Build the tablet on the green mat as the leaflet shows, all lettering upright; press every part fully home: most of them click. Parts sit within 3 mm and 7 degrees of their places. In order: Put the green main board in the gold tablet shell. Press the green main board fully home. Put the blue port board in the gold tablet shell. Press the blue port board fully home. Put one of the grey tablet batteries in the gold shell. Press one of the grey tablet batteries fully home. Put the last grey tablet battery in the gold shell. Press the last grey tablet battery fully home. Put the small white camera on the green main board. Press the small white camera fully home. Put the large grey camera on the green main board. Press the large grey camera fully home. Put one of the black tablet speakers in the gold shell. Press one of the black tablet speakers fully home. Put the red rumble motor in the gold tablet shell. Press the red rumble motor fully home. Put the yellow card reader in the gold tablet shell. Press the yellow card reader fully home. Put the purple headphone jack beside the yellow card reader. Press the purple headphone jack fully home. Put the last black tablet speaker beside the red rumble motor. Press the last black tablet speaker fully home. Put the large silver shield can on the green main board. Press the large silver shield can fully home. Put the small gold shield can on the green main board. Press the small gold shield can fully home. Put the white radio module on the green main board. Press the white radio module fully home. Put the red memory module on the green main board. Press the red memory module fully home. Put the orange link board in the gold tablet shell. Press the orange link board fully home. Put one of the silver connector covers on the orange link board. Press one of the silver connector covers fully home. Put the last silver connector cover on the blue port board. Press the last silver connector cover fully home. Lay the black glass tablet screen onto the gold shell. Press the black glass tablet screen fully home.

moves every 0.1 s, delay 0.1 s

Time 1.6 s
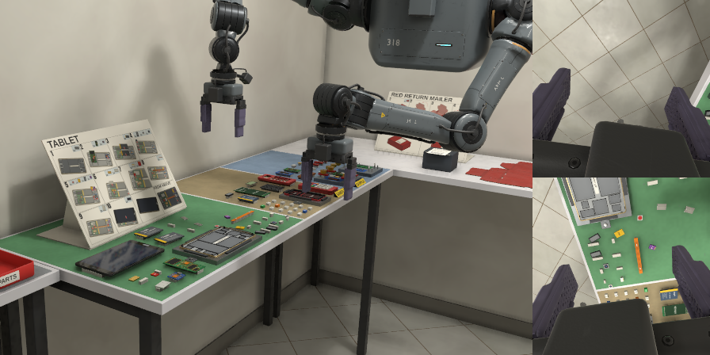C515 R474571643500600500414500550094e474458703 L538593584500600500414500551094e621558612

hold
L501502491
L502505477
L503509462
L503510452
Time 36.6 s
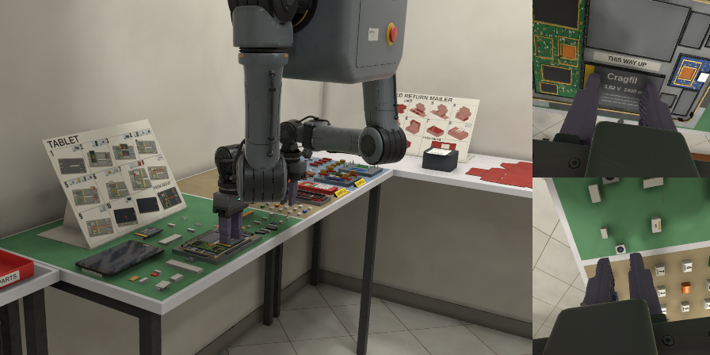C515 R521631686500600500413500550018e575569616 L482637620500600500550500586040e501571536

L498493501500500500539
L492484503
L475485508
L460493511
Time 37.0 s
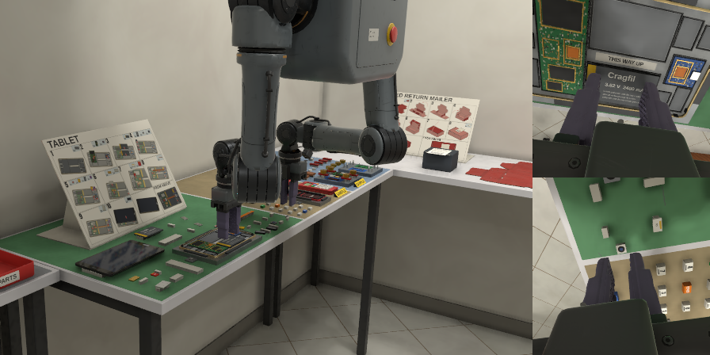C515 R521631686500600500413500550018e575569616 L479633621500600500550500586040e498571536

L455497513
L455499514
L454499514
L454499513
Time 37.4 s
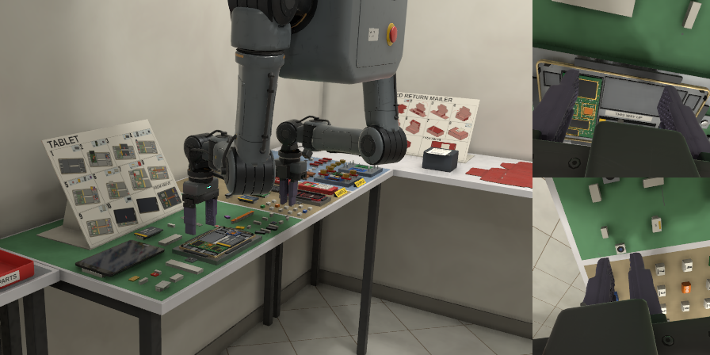C515 R521631686500600500413500550018e575569616 L456632628501600500550500586079e493570548

L454499513
L454499513
L455498514500499500500
L500500500500500500500
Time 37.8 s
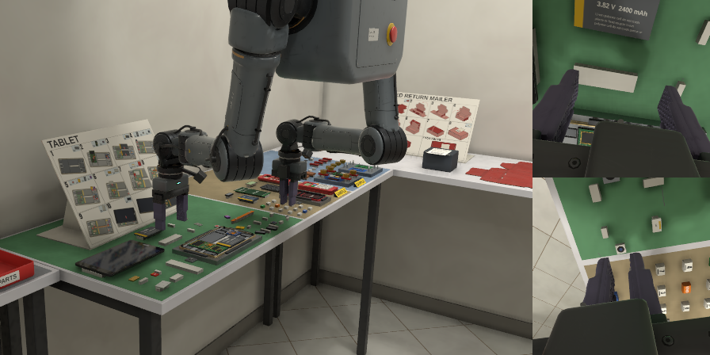C515 R521631686500600500413500550018e575569616 L436631633501600500550500587079e485565561

hold
hold
hold
hold
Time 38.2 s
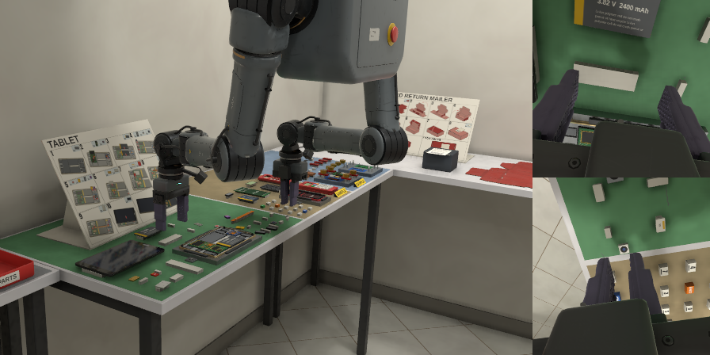C515 R521631686500600500413500550018e575569616 L441631632501600500550500586079e487566557

hold
hold
Le499502494
hold
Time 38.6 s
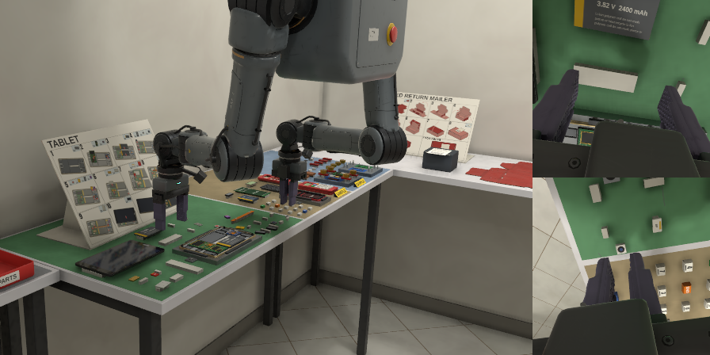C515 R521631686500600500413500550018e575569616 L441631632501600500550500586079e487567557

Le498502493
hold
Le497501495
hold
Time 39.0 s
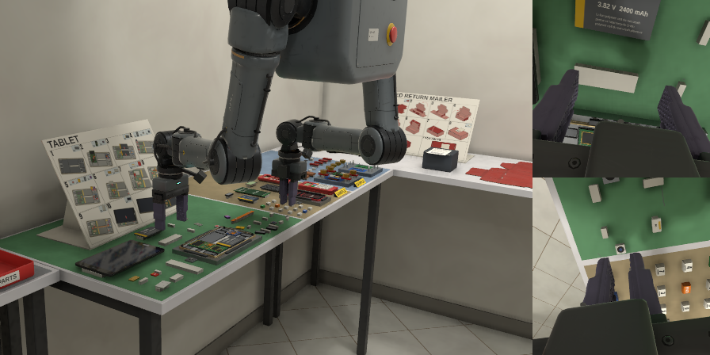C515 R521631686500600500413500550018e575569616 L441632632501600500550500586079e486567555

Le495500498
hold
Le493498501
hold
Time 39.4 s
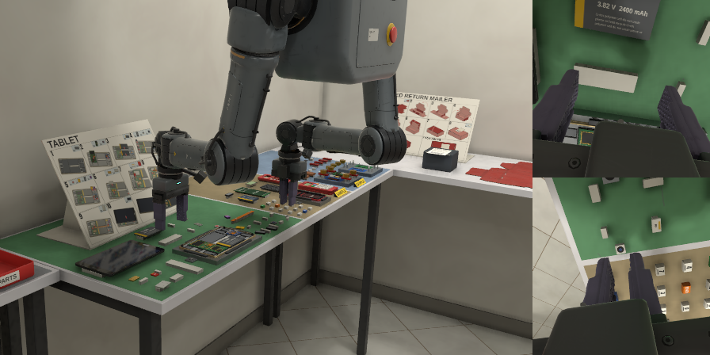C515 R521631686500600500413500550018e575569616 L441632632500600500550500586079e484567554

Le491497503
Le489497504
Le488496505
Le487495505
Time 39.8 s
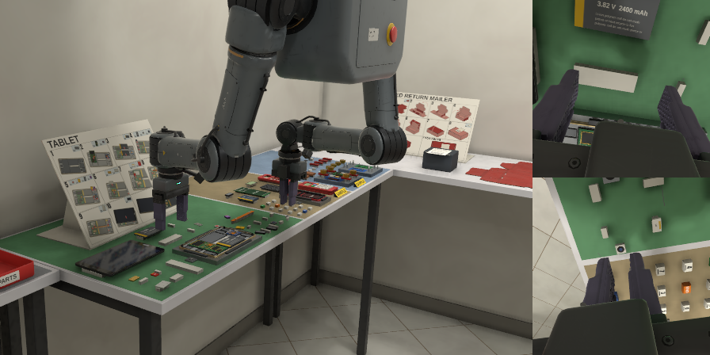C515 R521631686500600500413500550018e575569616 L441632632500600500550500586079e479566555

Le488495505
hold
hold
hold
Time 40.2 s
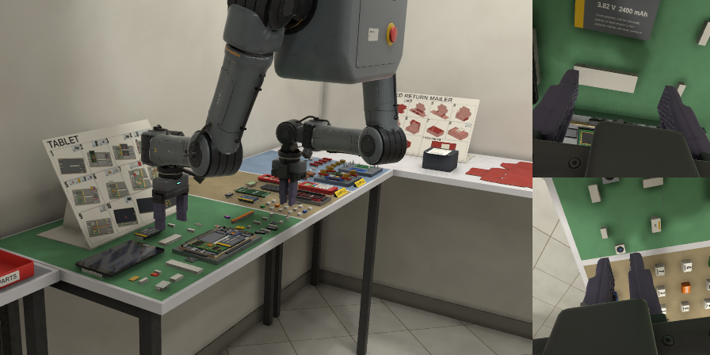C515 R521631686500600500413500550018e575569616 L441632632501600500550500586079e476564556

hold
L490499503
L480499506
L471499508
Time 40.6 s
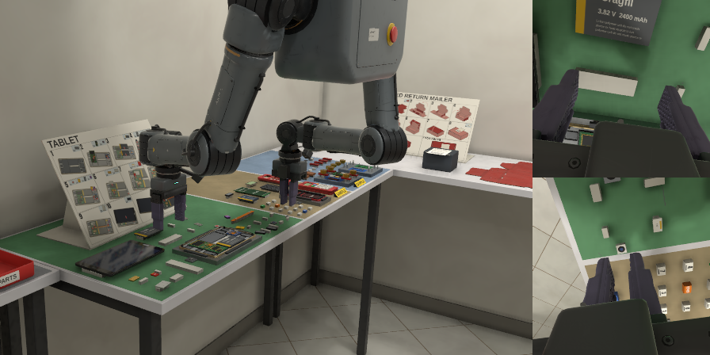C515 R521631686500600500413500550018e575569616 L437631633501600500550500586079e473563558

L468499509
L473499507
L481499505
L491500502
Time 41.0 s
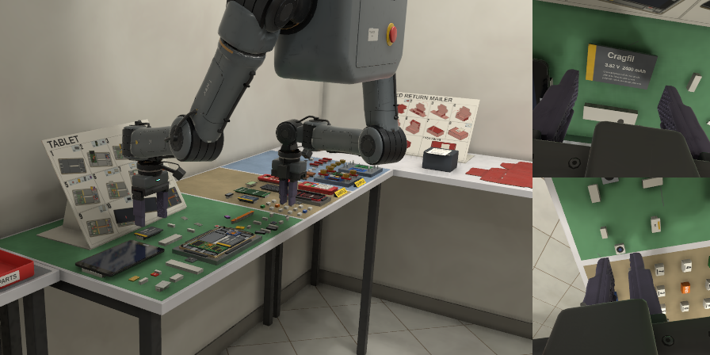C515 R521631686500600500413500550018e575569616 L425631636501600500550500586079e464557563

hold
hold
L501509500500500501500
L500518500
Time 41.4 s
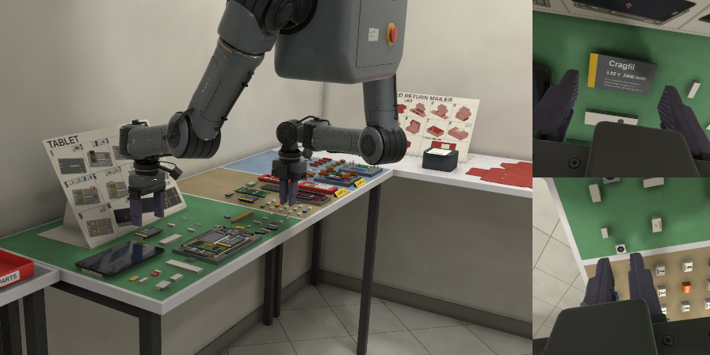C515 R521631686500600500413500550018e575569616 L425631637501600500550500586079e464557563

L500519500
L500515500
L500508501
hold
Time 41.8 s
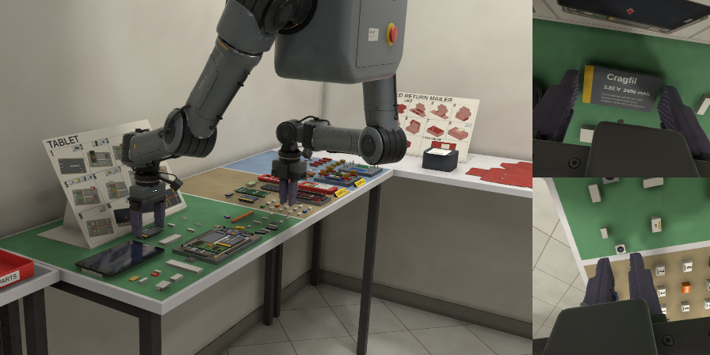C515 R521631686500600500413500550018e575569616 L425639636500600500550500586079e462556564

L500500500
L500500500500500500490
hold
hold
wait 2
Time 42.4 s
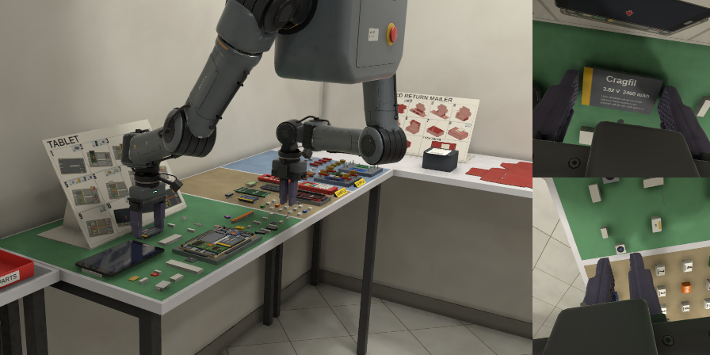C515 R521631686500600500413500550018e575569616 L425639637500600500550500586079e462556564

hold
L501499500
L501492500
L503484499
L516482497e513510491
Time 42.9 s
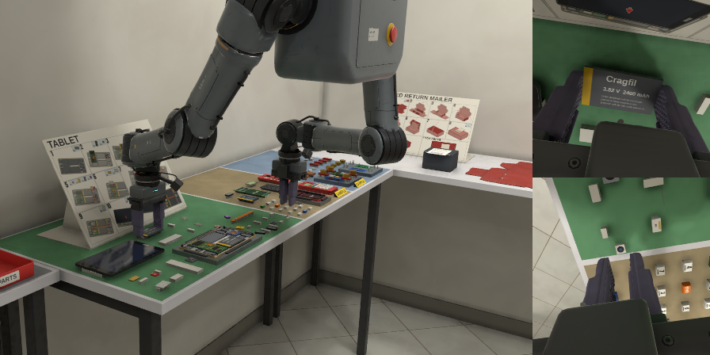C515 R521631686500600500413500550018e575569616 L425637637500600500550500586071e463557563

L532486494
L543492491500500500500
L549497490
L550500490
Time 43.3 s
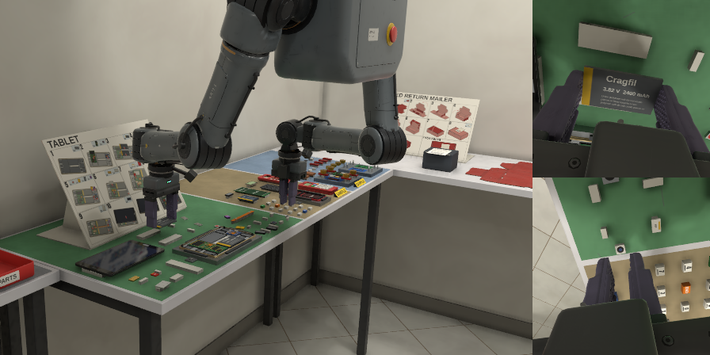C515 R521631686500600500413500550018e575569616 L437631634500600500550500586071e472563558

L550500491
L548500491
L545500491
L533503493
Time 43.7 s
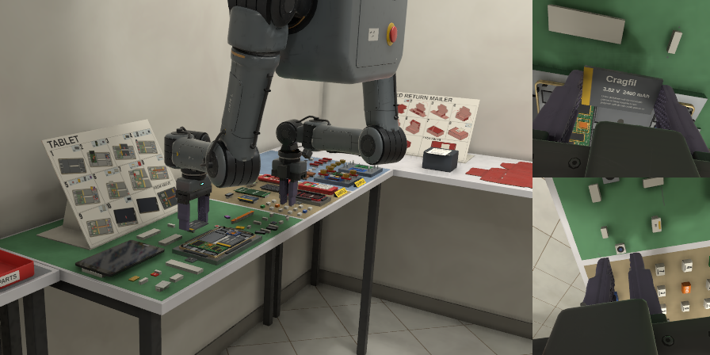C515 R521631686500600500413500550018e575569616 L459631630499600500550500586071e487568550

L520505496
L508508499
L503509500
L500506500
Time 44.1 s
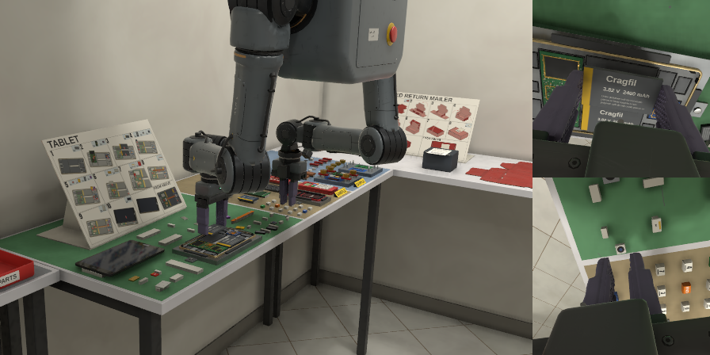C515 R521631686500600500413500550018e575569616 L469633628500600500550500586071e491570546

hold
hold
hold
L499503499
L499506499
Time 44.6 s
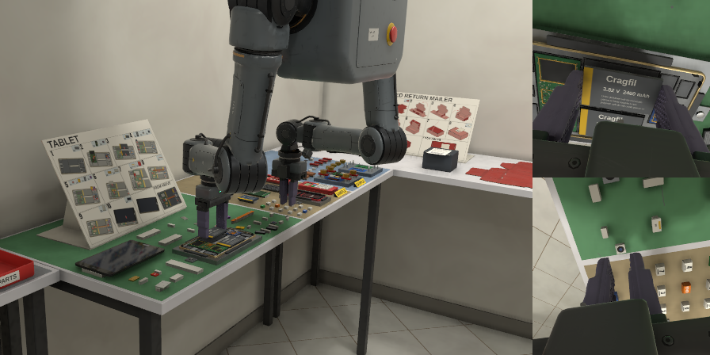C515 R521631686500600500413500550018e575569616 L469635628500600500550500586071e490570546

L499506499
L499504500500500500504
hold
L500501500
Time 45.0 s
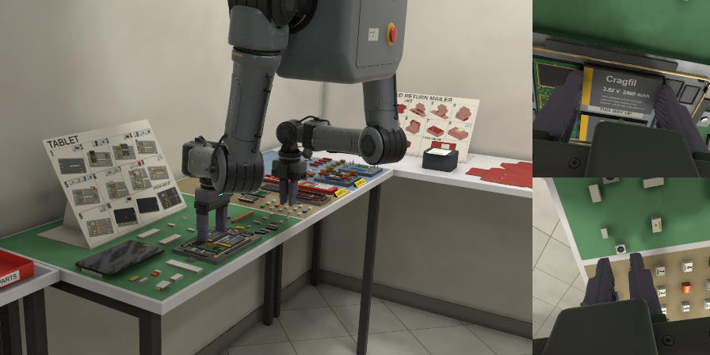C515 R521631686500600500413500550018e575569616 L469637627500600500550500586071e488570545

hold
hold
L501499500
L501498500500500499465
L501498500
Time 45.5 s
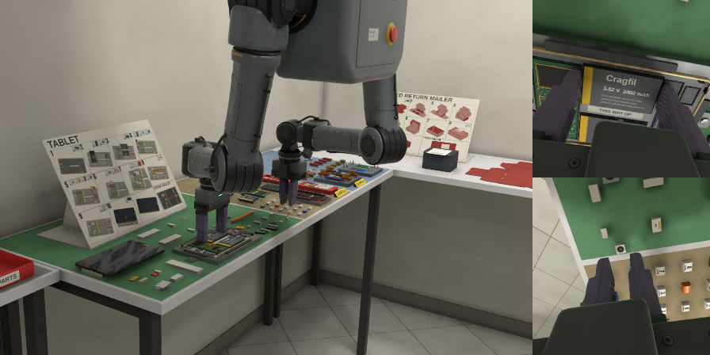C515 R521631686500600500413500550018e575569616 L469637627500600500550500586075e488570545

L500499500
hold
hold
hold
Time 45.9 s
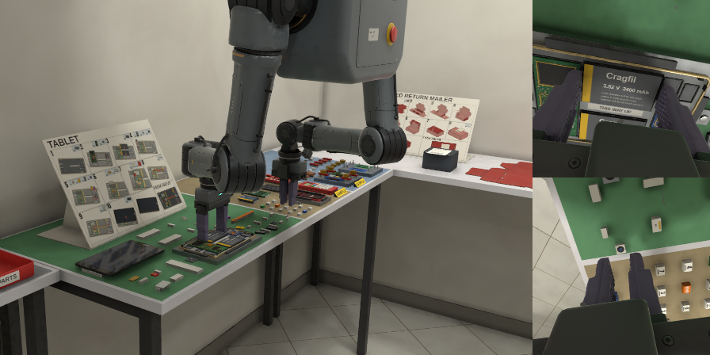C515 R521631686500600500413500550018e575569616 L469637627501600500550500586067e489570545

hold
hold
hold
L500502500
L501505499
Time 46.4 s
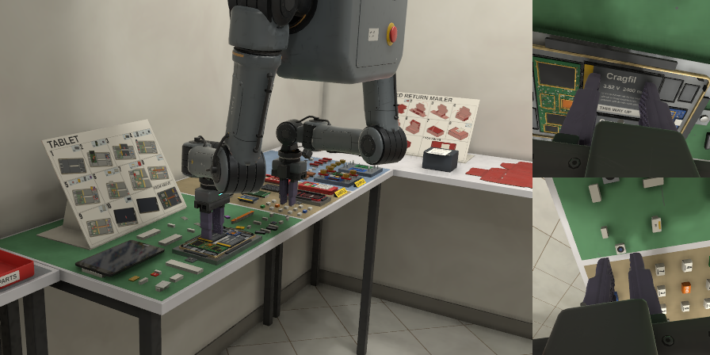C515 R521631686500600500413500550018e575569616 L469637627501600500550500586040e489570545

hold
hold
L501504499500500500500
hold
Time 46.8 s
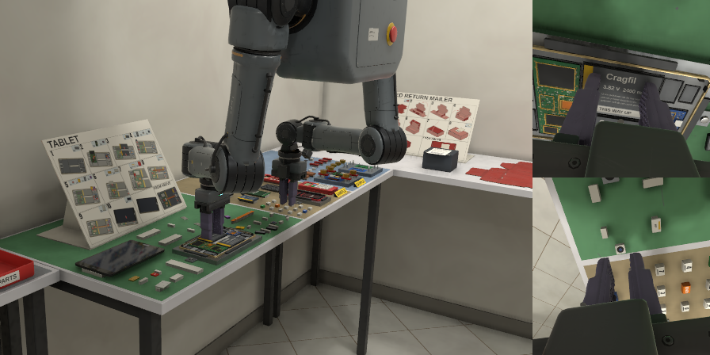C515 R521631686500600500413500550018e575569616 L469637627500600500550500586040e488570545

hold
R501508500500499500500 L499493495
R501516499500498500500 L497483489500499500500
R501517499 L493485474500498500500
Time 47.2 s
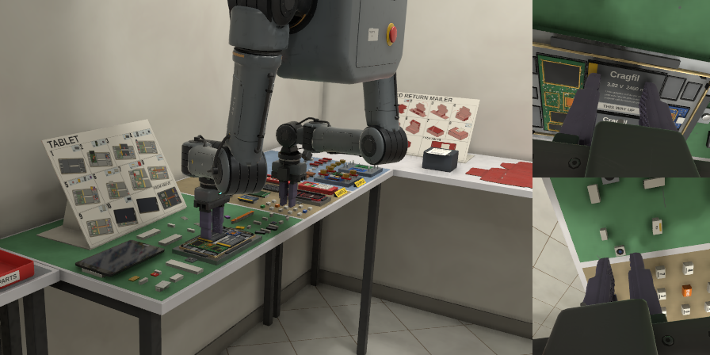C515 R521634686501600500412501548018e577569618 L468633625500600500550500587040e492570544

R500515500500499501500 L489494458500498500500e521504476
R500513499 L486500449500497500500
R500510499500500500491 L485500450500497500500
R500506500 L486500451499497500500
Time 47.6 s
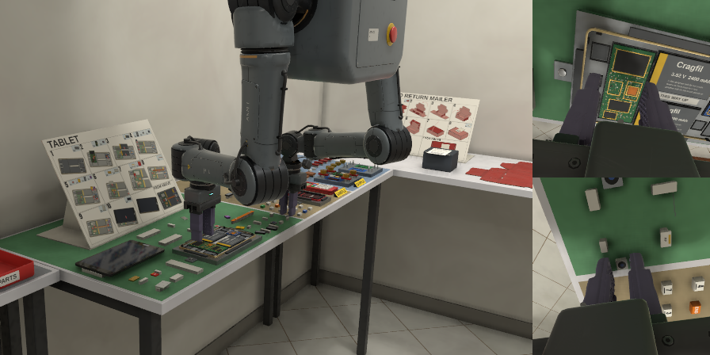C515 R521640685500600500412500548018e579569621 L463632605500600501546499589040e502572532

L487500451499497500500
L487499451500497500500
L486499451500497500500
L486500452499497500500
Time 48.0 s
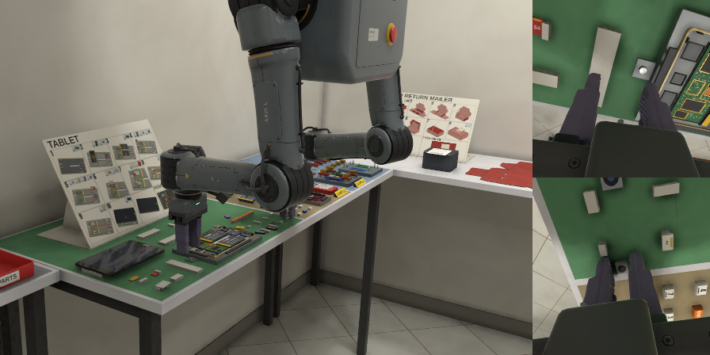C515 R521641685500600500412500548018e579569621 L457631586501600501543499590040e510571526

L486500452499497500500e518496498
L487499452500498500500e518497502
L487499454500497501500e517496504
L489500462e512497505
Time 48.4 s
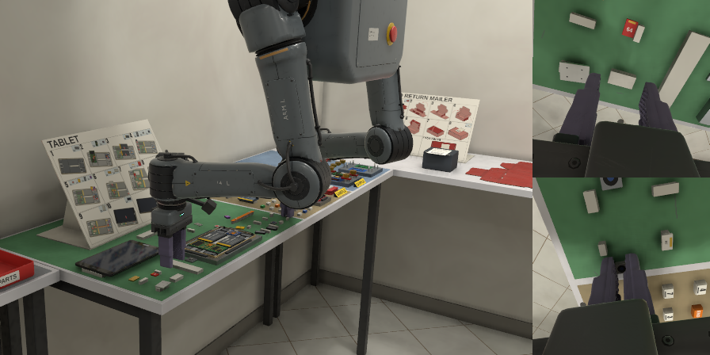C515 R521641685500600500412500548010e579569621 L451631565501600501539499592040e520569525

R500498500 L492499473499499500500e507498506
R500491501 L496499487499499500500e503499503
R499484499 Le500500499
R491480489
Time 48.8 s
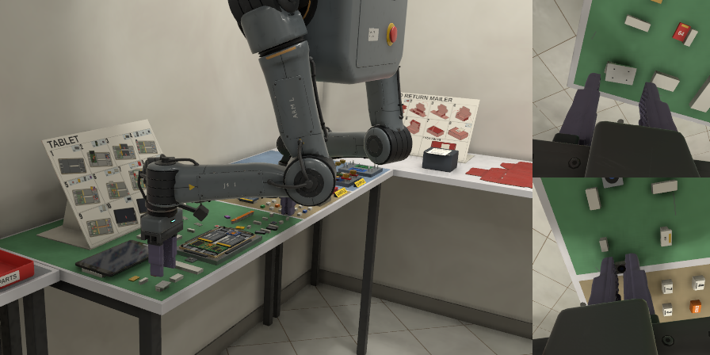C515 R521638686500600500412500548010e579569620 L449631555500600500537500593040e524568527

R483480477
R476487467
R472496461
R471500460 L500500500
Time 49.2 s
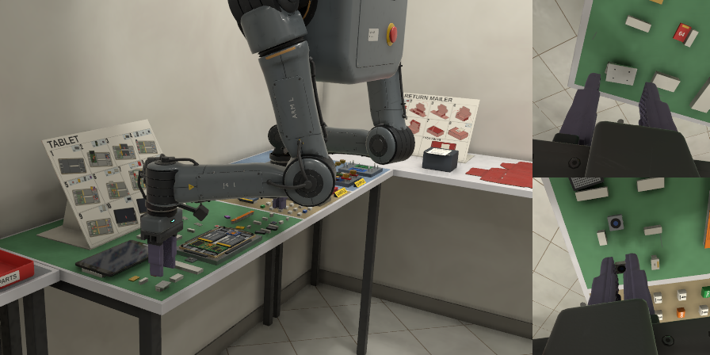C515 R512631674500600500412500548010e579568617 L449631555500600500537500593040e524568527

R471500459500501500500
R471500458
R471500458
R470500459
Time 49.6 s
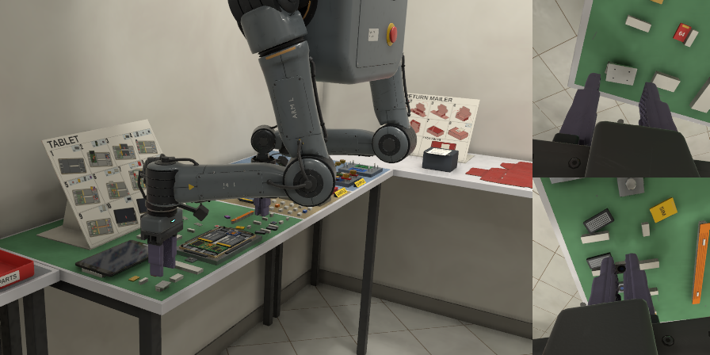C515 R498631654501600501413500549010e583569628 L449631555500600500537500593040e524568527

R470500459499501501500
R470500459
R470499459
R470499459500500500500
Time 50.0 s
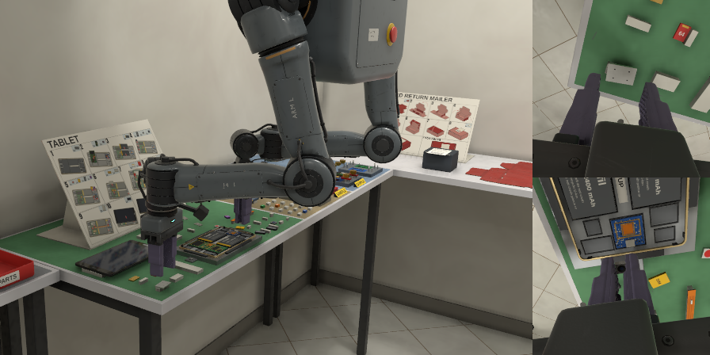C515 R485631636500600500413500549010e575571633 L449631555500600500537500593040e524568527

R470500458
R471500458500501500500
R471499459
R471499460
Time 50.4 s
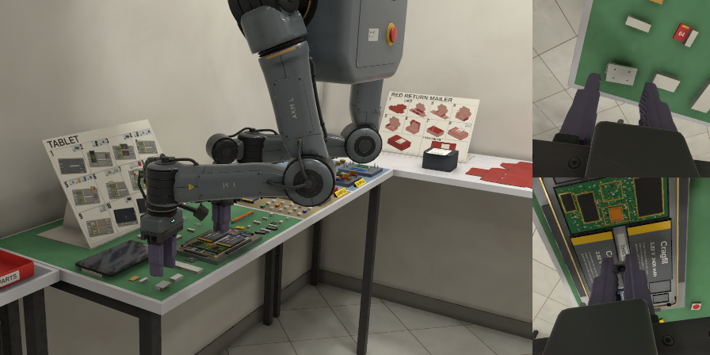C515 R474631619500600501414500550010e564572635 L449631555500600500537500593040e524568527

R473500463
R480502472
R488505483
R495508493
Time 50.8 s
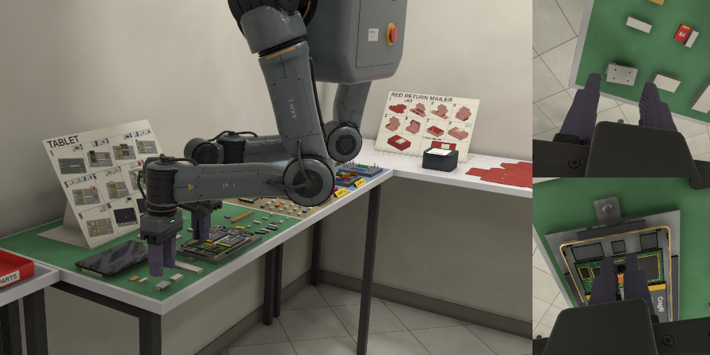C515 R463632605500600501414500550010e550571632 L448631555500600500537500593040e524568527

R499509498
hold
R501502500
hold
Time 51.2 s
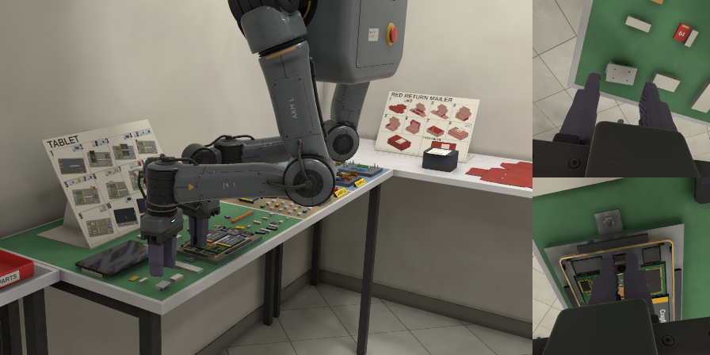C515 R463635604500600500414500550010e548570632 L449631555500600500537500593040e524568527

hold
R500503500499501500500
R500506499
R501506499
R500504500500500500504
